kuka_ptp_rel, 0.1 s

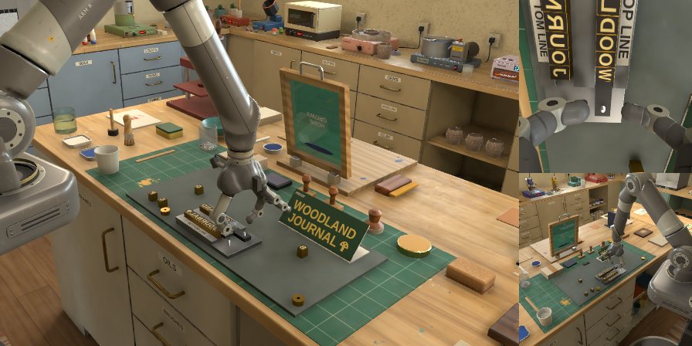R joints 8 42 -16 114 21 29 -40, 522 -169 51, 4 1 -100, 98 -21 3, 33, tips 0 -29 158, 30 124 158, 0 27 161, -30 123 159. Torso joints 878. Base. Camera -332 -832 693, 74 53 -42, 59 -81 2

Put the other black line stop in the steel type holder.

PTP_REL {A1 -0.39, A2 -0.30, A3 -0.12, A4 -0.46, A5 -2.03, A6 0.97, A7 1.24}
GRIP(55.5)
SET_thumb({thumb_x 0.0, thumb_y -2.4, thumb_z 3.0})
SET_torso({t1 1.1})
